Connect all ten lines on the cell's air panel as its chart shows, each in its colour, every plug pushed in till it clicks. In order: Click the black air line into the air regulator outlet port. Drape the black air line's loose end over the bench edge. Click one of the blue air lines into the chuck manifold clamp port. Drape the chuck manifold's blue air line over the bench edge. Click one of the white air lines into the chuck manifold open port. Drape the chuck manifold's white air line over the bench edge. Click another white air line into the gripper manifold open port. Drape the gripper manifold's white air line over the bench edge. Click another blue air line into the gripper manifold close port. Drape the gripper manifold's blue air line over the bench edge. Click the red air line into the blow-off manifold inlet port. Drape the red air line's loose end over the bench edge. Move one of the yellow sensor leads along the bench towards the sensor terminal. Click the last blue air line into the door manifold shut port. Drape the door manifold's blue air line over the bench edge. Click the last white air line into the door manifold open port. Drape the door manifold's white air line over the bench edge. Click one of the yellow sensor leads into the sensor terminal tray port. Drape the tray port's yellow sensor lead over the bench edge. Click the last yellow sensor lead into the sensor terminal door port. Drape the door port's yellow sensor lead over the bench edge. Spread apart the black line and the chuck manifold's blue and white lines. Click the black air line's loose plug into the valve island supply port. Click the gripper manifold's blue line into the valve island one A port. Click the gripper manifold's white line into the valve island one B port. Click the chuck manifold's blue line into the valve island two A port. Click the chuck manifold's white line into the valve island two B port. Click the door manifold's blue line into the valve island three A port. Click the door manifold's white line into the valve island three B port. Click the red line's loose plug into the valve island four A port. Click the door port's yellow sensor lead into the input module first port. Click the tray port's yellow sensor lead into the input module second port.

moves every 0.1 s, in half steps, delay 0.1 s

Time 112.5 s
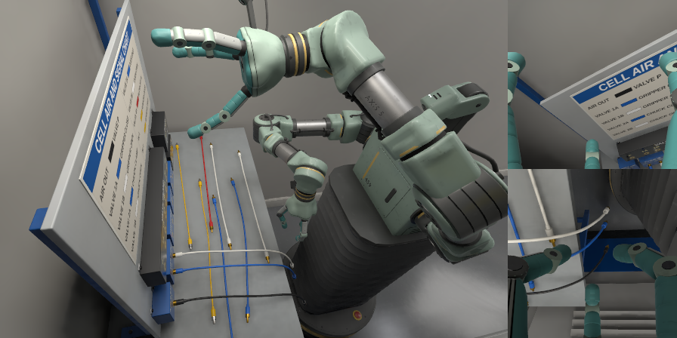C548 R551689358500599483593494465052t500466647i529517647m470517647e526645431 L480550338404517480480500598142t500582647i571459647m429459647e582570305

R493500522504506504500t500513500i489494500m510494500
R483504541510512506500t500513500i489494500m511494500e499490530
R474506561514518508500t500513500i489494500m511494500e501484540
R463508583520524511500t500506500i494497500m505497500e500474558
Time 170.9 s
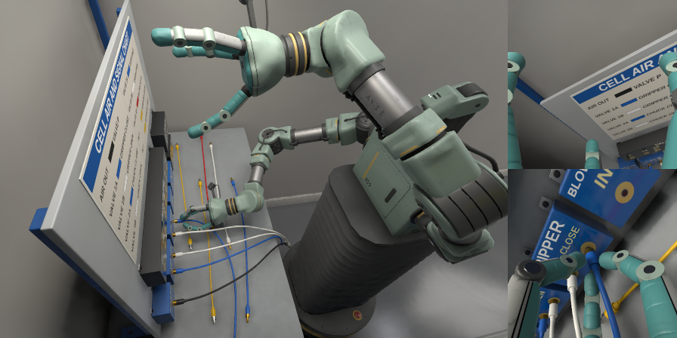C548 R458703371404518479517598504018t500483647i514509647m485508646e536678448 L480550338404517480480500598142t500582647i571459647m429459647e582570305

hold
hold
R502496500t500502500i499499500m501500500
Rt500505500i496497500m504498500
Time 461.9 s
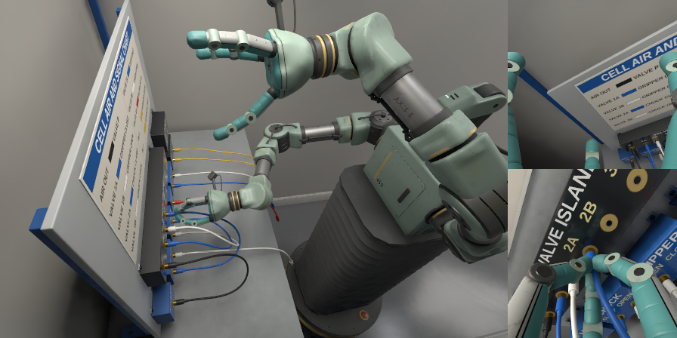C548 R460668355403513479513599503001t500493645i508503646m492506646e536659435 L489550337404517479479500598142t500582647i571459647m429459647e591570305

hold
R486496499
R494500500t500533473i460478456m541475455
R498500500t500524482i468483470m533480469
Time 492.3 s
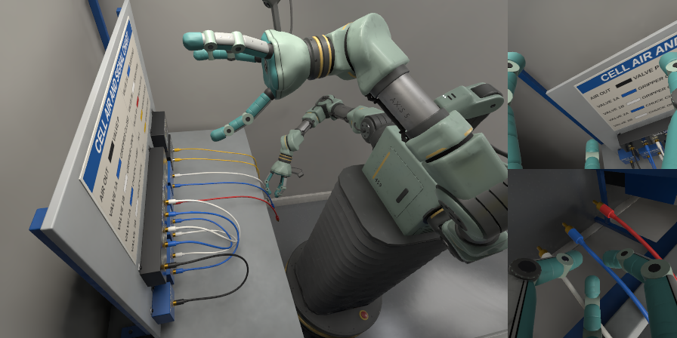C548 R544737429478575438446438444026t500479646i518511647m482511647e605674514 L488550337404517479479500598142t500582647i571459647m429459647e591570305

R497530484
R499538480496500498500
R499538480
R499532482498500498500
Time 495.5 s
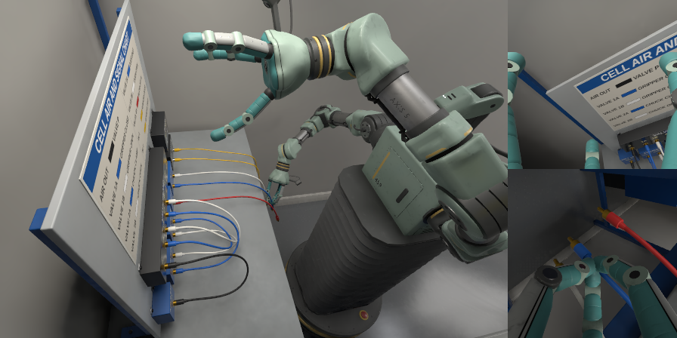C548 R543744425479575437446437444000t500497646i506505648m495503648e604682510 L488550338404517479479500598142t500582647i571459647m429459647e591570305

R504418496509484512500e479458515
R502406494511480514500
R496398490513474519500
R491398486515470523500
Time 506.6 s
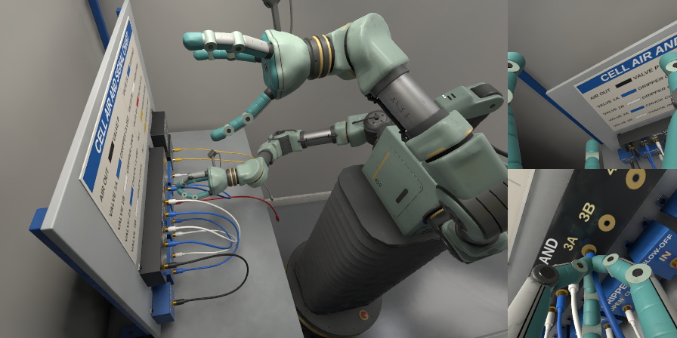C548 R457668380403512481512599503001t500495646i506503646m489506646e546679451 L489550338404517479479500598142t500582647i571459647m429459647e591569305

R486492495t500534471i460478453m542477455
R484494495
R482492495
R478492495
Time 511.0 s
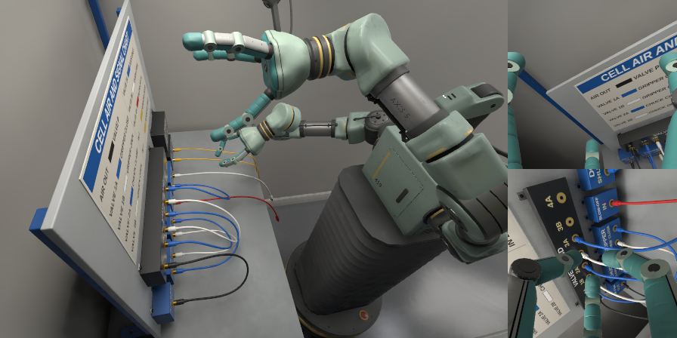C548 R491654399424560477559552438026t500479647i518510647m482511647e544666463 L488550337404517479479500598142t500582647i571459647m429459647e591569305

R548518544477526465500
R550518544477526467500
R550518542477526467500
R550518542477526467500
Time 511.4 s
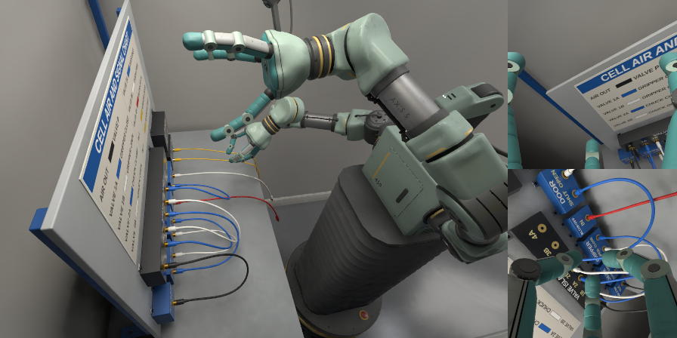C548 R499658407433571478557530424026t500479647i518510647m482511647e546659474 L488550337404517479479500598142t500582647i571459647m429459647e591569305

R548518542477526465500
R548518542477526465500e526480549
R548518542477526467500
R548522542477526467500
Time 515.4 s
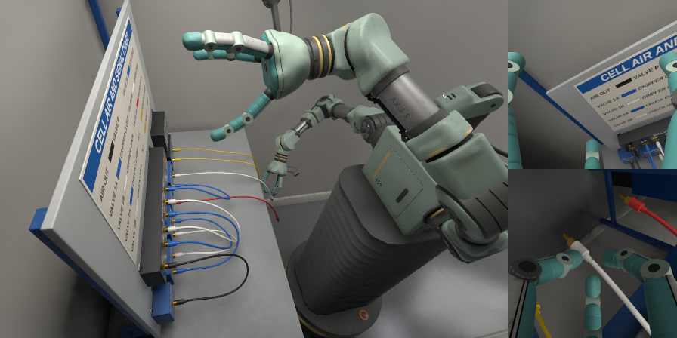C548 R542745437480576438444439444026t500479647i518510647m482511647e605674514 L488550337404517479479500598142t500582647i571459647m429459647e591570305

hold
R502498498
Rt500505500i496498500m504497500
Ri495497500m505497500
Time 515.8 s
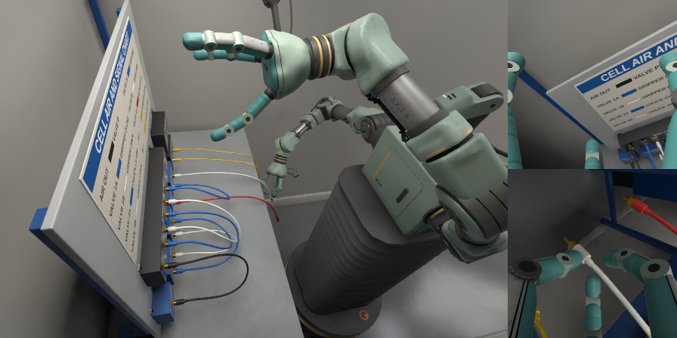C548 R542746436480576438444439444024t500480647i518510647m483510647e605675514 L488550337404517479479500598142t500582647i571459647m429459647e591570305

Rt500505500i495497500m505497500
Rt500505500i495497500m505497500
Rt500505500i495497500m505497500
Rt500505500i495497500m505497500
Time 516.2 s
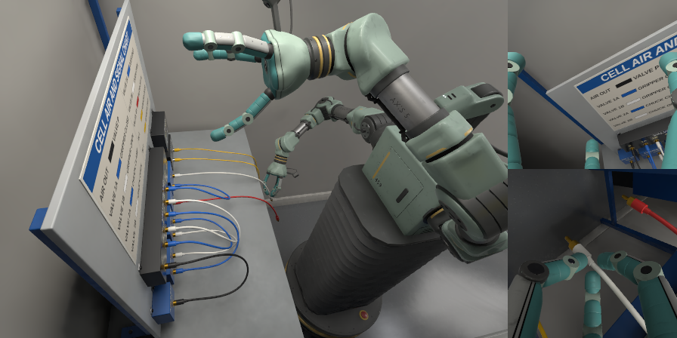C548 R542746436480576438444439444010t500487647i511506647m489507647e605675514 L488550337404517479479500598142t500582647i571459647m429459647e591570305

Rt500505500i495497500m506496500
Rt500505500i494497499m506496499
Rt500505500i493497499m507496499
Rt500506500i492497498m508496498
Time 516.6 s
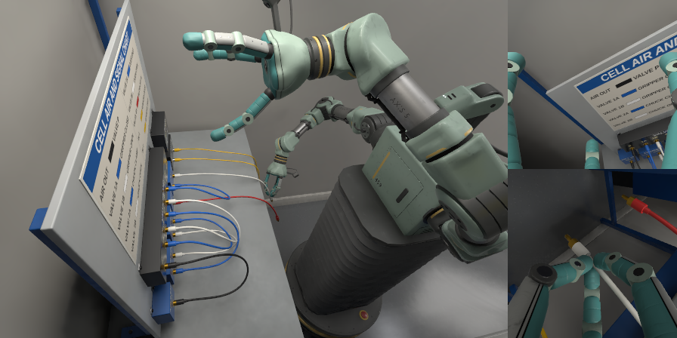C548 R542746436480576438444439444003t500493647i510504649m491504649e605675514 L488550337404517479479500598142t500582647i571459647m429459647e591570305

Rt500506500m504498498
Rt500503498m508497496
Rt500518489i474486482m526486482
Rt500530477i460478462m541477462
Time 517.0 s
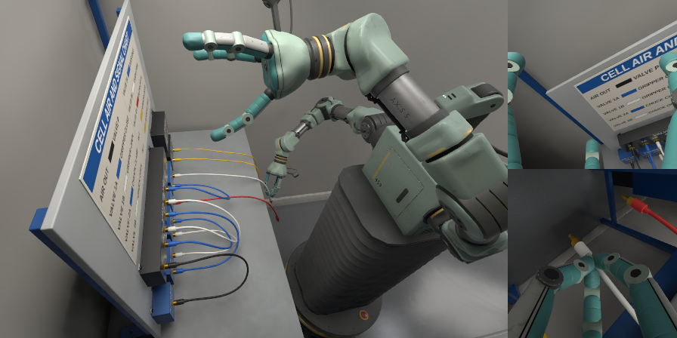C548 R542746436480576438444439444000t500496647i508503649m492504649e605675514 L488550337404517479479500598142t500582647i571459647m429459647e591570305

Rt500536468i454475445m547474444
Rm546475445
Rt500534470i456475447m545475447
Ri455474446m545474446
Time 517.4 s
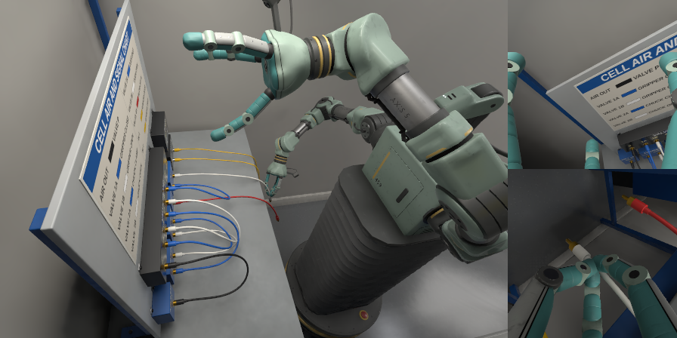C548 R542746437480576438444439443000t500499645i507504648m493504649e605675514 L488550337404517479479500598142t500582647i571459647m429459647e591570305

R504490498502498502500
R504480498504496504500m546474445
R506460498506494504500
R506442498508492506500
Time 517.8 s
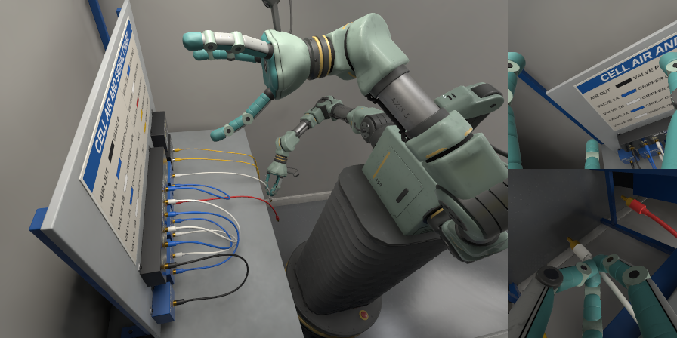C548 R542744436480577439446439441000t500499644i507504649m493504649e605673515 L488550338404517479479500598142t500582647i571459647m429459647e591570305

R502424498512488510500
R500414496513482513500
R494412490517476515500
R493418486521472517500
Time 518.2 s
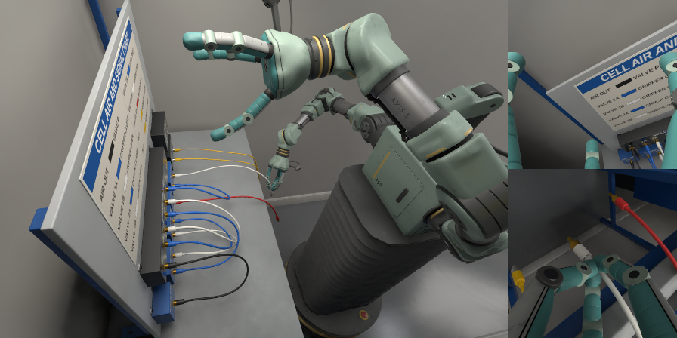C548 R542730436480580443456441432000t500499644i507504649m493504649e601663517 L488550337404517479479500598142t500582647i571459647m429459647e591570305

R487424483523468521500
R483428481523466521500
R483430481523466521500
R483430479523466521500
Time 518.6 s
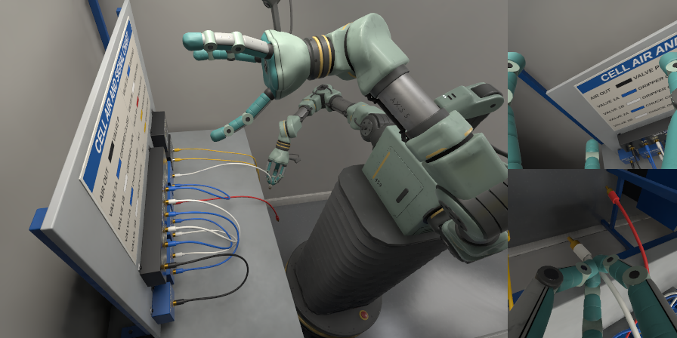C548 R539718433481585451478448418000t500499644i506505649m493504649e596662516 L488550337404517479479500598142t500582647i571459647m429459647e591570305

R483430481525466523500
R481430479525466523500t500532472
R481432479525466523500
R479432477525468523500
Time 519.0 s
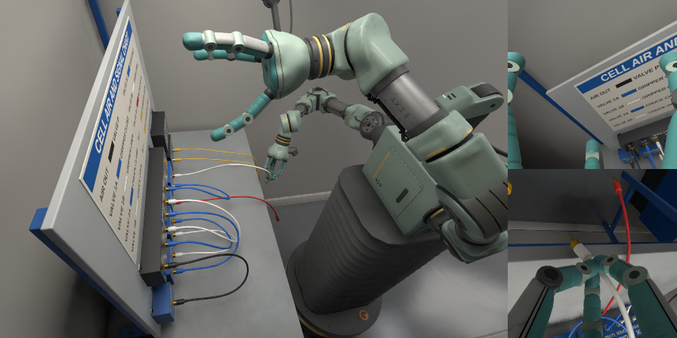C548 R535707431478589460502459409000t500500644i506505649m493504649e587663512 L488550337404517479479500598142t500582647i571459647m429459647e591570305

R473432477525470525500
R469432477525474529500
R463434474525476531500
R461434472525478533500
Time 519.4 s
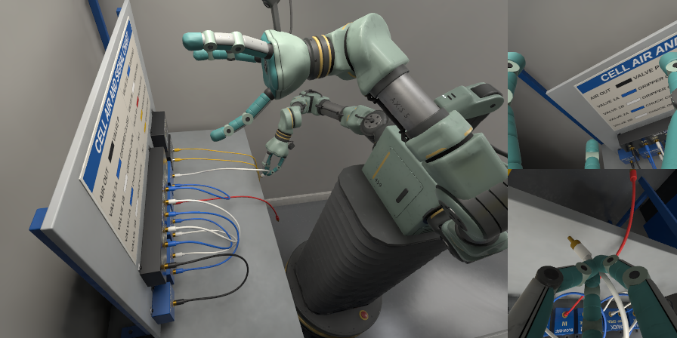C548 R530695427469590469523475406000t500500644i506505649m493504649e576664506 L488550337404517479479500598142t500582647i571459647m429459647e591570305

R459434472525478533500
R457434472525478535500e438496451
R457434472525478535500
R459434472525478535500
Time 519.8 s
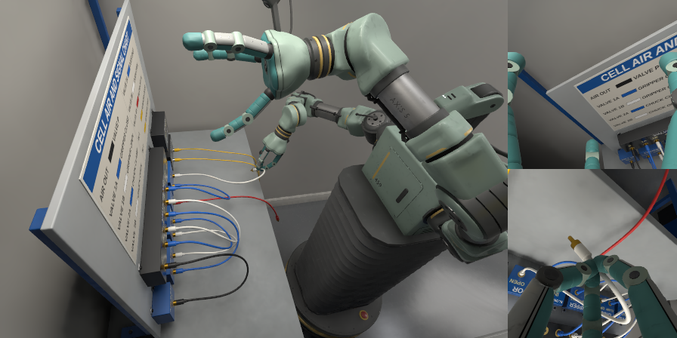C548 R521684423455586477539496408000t500500644i506505649m493504649e565662498 L488550337404517479479500598142t500582647i571459647m429459647e591570305

R459434474523478535500
R459436474523478535500
R457436474523478535500
R457436474525478535500
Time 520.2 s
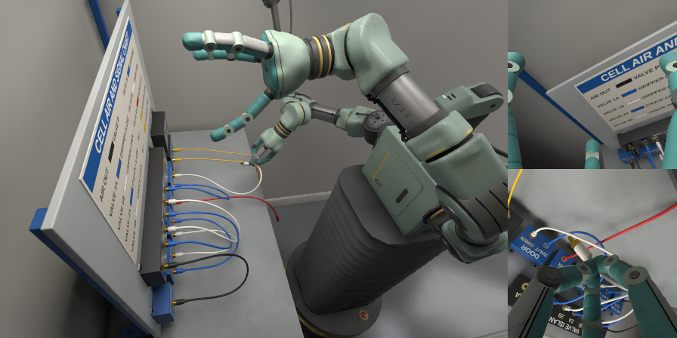C548 R513673419441578481550517415000t500500644i506505649m493503649e558659491 L488550337404517479479500598142t500582647i571459647m429459647e591570305

R457434474525478535500e464500454
R459436472525478535500
R459438472525478535500
R457440472525478533500
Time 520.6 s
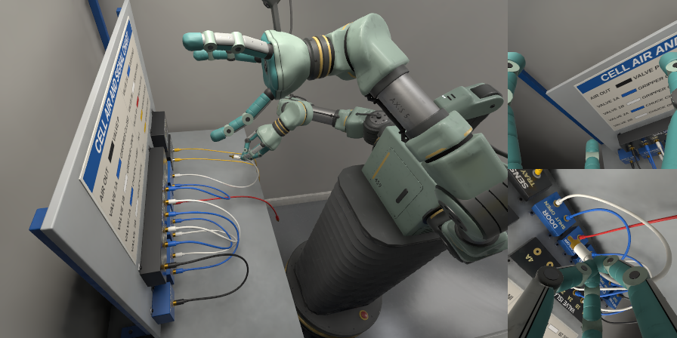C548 R505663414428567483554540426000t500500644i506505649m493504649e552659484 L488550337404518479479500598142t500582647i571459647m429459647e591570305

R455450472527476529500
R453464470529476523500
R451478466531474519500
R447490464533474513500e478526443
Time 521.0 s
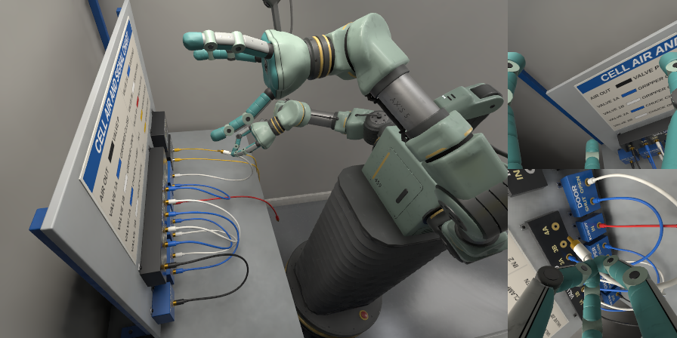C548 R496656409421559483556560443000t500500644i506505649m493504649e548661476 L488550338404517479479500598142t500582647i571459647m429459647e591570305

R446498460536474512500
R446502460538474510500
R448502460538474510500
R448502462538474508500
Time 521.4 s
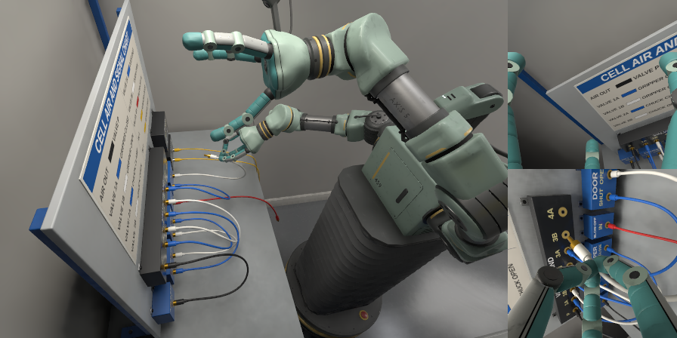C548 R486656403420558483560573467000t500500644i506505649m493504649e544664467 L488550337404518479479500598142t500582647i571459647m429459647e591570305

R448502460538474508500
R448504462538474508500
R447510464534476509500
R449514468530478509500
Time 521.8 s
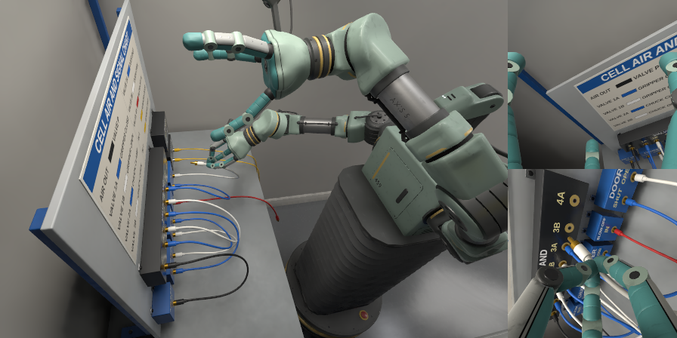C548 R476657396420558484560580493000t500500644i506505649m493504649e541663460 L488550337404517479479500598142t500582647i571459647m429459647e591570305

R453522476522482509500
R457530482518486507500e499518478
R462532488512490507500e503524484
R468532491508492506500
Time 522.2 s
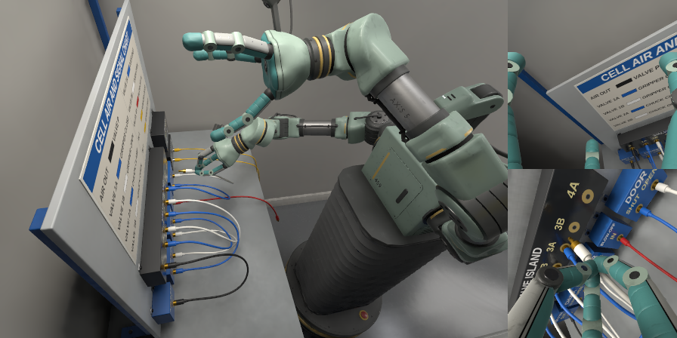C548 R467663393420557483557582509000t500500644i506506649m493504649e541665457 L488550337404517479479500598142t500582647i571459647m429459647e591570305

R478522493
R486516495502496502500
R494506496502498502500
hold
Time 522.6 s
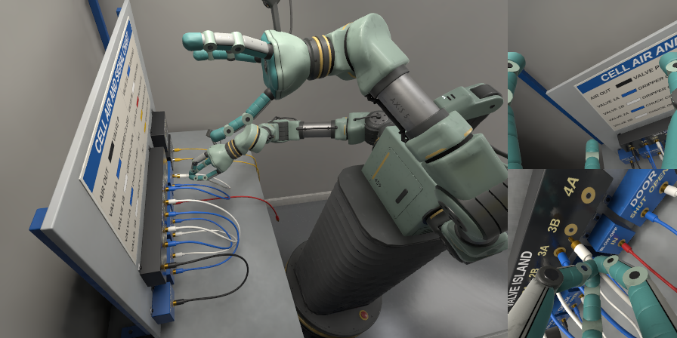C548 R464666392419556482555583512000t500500644i506506649m493504649e541667456 L488550337404517479479500598142t500582647i571459647m429459647e591570305

hold
hold
R496494498500502492500
R488492497503504484500
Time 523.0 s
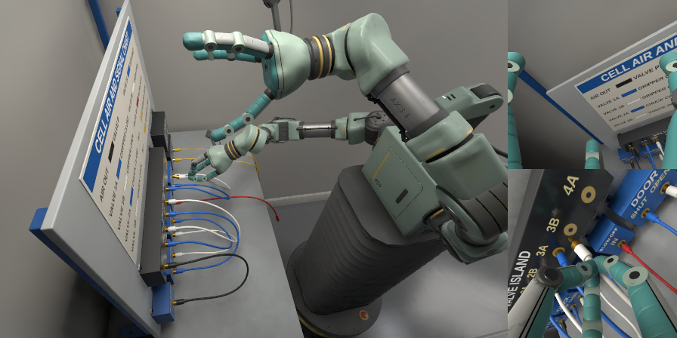C548 R463667392419556483555583512000t500500644i506506649m493504649e541667456 L488550337404517479479500598142t500582647i571459647m429459647e591570305

R482490497505504478500
R482492495505504476500
hold
R496494498502502492500
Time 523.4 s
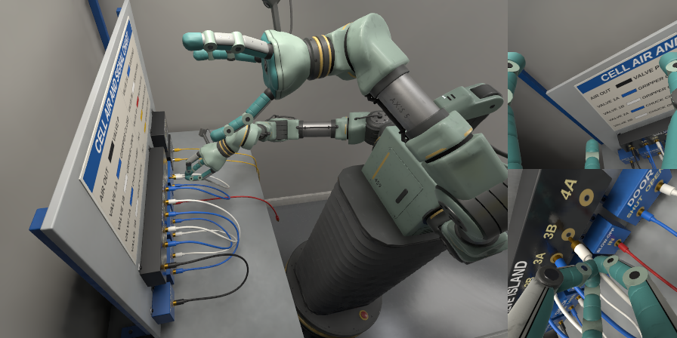C548 R460666391427567486566574512000t500500644i506506649m493504649e538661450 L488550337404518479479500598142t500582647i571459647m429459647e591570305

hold
R504494500
hold
hold
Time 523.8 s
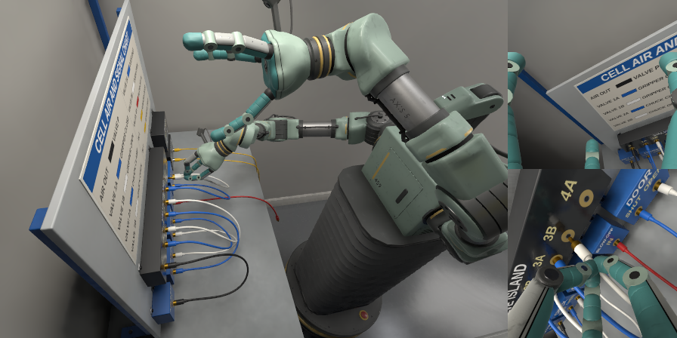C548 R460666391427567487566574513000t500500644i506506649m493504649e538660450 L488550337404517479479500598142t500582647i571459647m429459647e591570305

hold
R502498500
hold
R498498500
R494496498
R490496496
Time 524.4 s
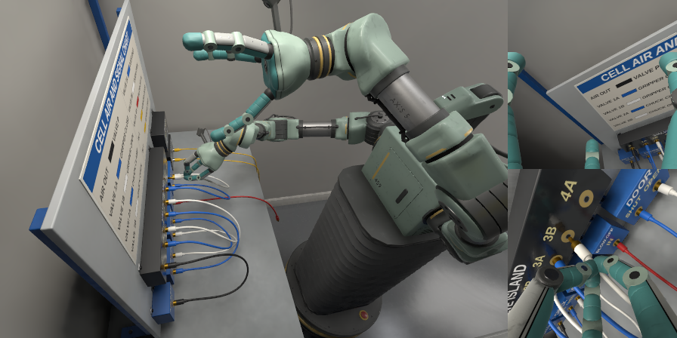C548 R459666391427567487566574513000t500500644i506506649m493504649e538660450 L488550337404517479479500598142t500582647i571459647m429459647e591570305

R490496496
R492496496
R494496498
R494496498
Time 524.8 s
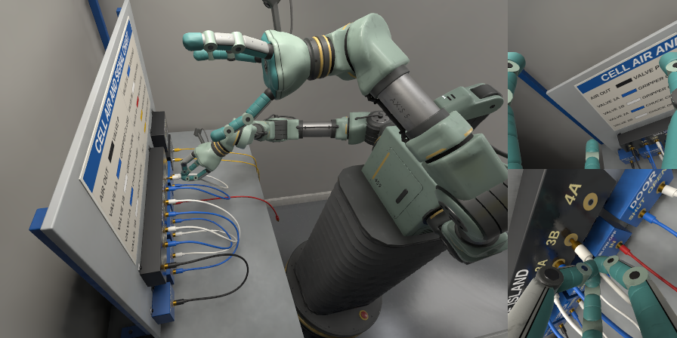C548 R458666391427567487566574513000t500500644i506506649m493504649e537659448 L488550337404517479479500598142t500582647i571459647m429459647e591570305

R492496498
R490496496
R490496496
hold
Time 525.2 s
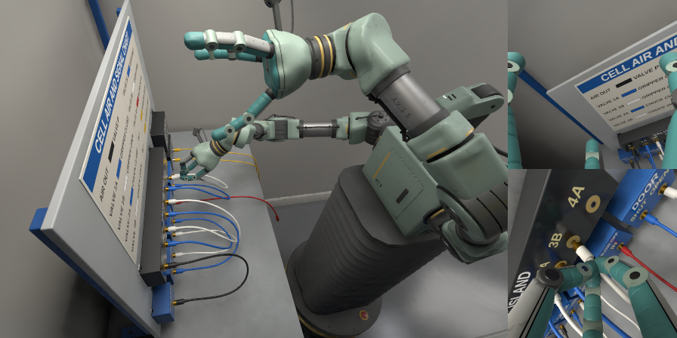C548 R456666391427568487566574513000t500501644i506506649m494504649e537659447 L489550337404517479479500598142t500582647i571459647m429459647e591570305

R496498498
hold
hold
hold
R500498500500500500500t500530474i457472447m545474447
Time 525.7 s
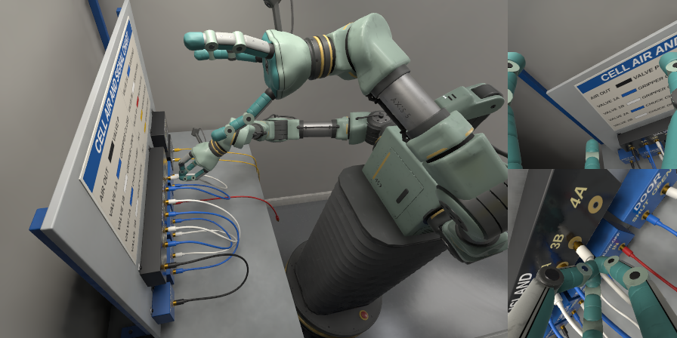C548 R456666391428568486566574513000t500501644i506506649m494504649e537659447 L489550337404517479479500598142t500582647i571459647m429459647e591570305

R502498498t500521483i465477463m537478463
Rt500500496i487490487m514491487
R504498500500500502500t500485502i506501497m494503497
R504498500498500508500t500484503i509503498m492505498
R504500500497500514500i509504500m491506500
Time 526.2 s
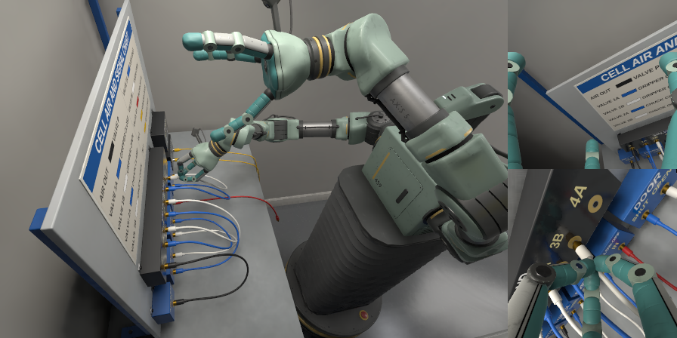C548 R456666390427567486566574513007t500488645i510506645m490506646e537659448 L488550337404518479479500598142t500582647i571459647m429459647e591570305

R504502498495500524500i506503501m494504501
R504504498493498534500i502501501m498501501
R502506498492498540500m501500500
R502508500492498542500i499500500m501499500
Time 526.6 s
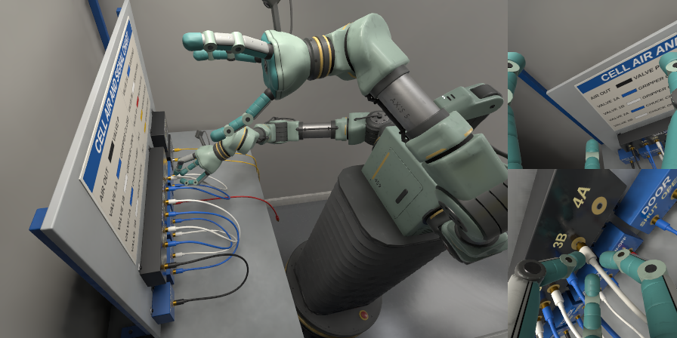C548 R456667390417553484552585510020t500483647i516509647m484509647e540666452 L488550337404517479479500598142t500582647i571459647m429459647e591570305

R500508498492498542500
R500508498490498542500
R500508496490498542500
R500508498490498540500
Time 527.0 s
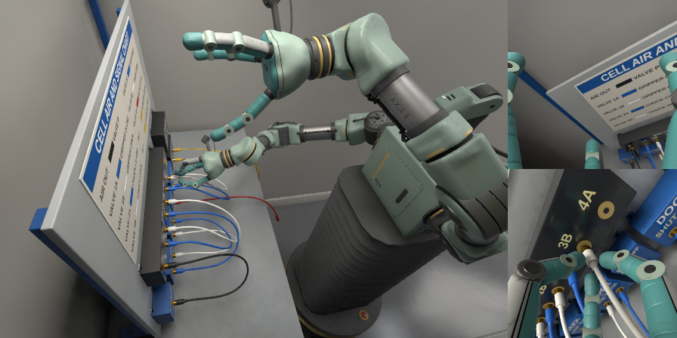C548 R455668390407530481530595506019t500483647i515509647m485508647e545675457 L488550337404517479479500598142t500582647i571459647m429459647e591570305

R502506498493500534500
R502504498495500526500
R502500498497500516500
hold
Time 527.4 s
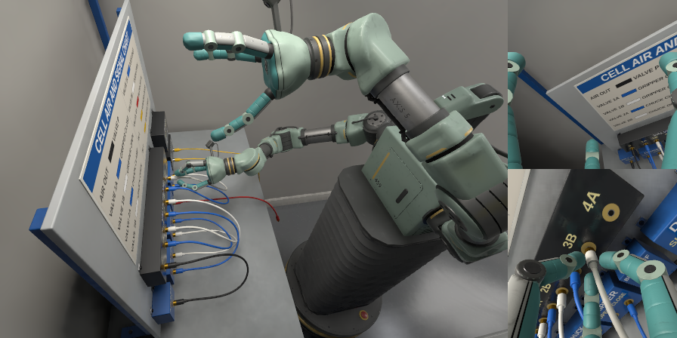C548 R455669390403514480513599502018t500483647i515509647m485508646e549681458 L488550337404517479479500598142t500582647i571459647m429459647e591570305

Rm501501500
Rt500505500i496498500m504499500
Ri496497500m504498500
Rt500506500i496497500m504498500
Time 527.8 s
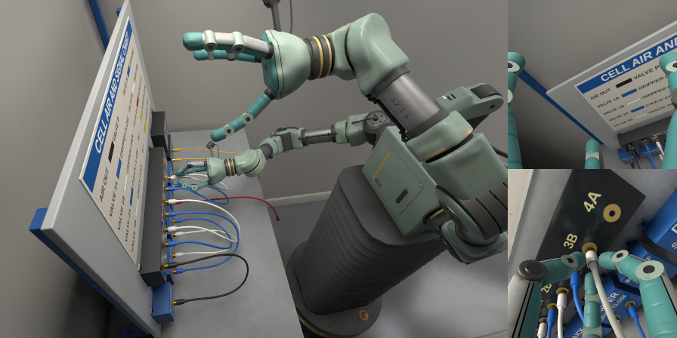C548 R454669390403513479512599502013t500486647i512507647m487507647e549682458 L488550337404517479479500598142t500582647i571459647m429459647e591570305

Rt500506500i495497500m504497500
Rt500506500i495497500m504497500
Rt500502500i495497500m501500500
Rt500509496i489494494m511494494
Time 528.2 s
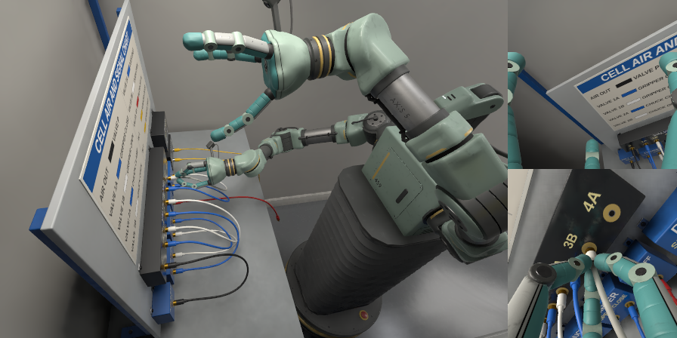C548 R455669390403513479512599502005t500491648i509505648m489506648e549682458 L488550337404517479479500598142t500582647i571459647m429459647e591570305

Rt500524485i471484477m529483478
Rt500534473i461477457m541477458
Rt500536469i459476451m543476452
Rt500535470i460477453
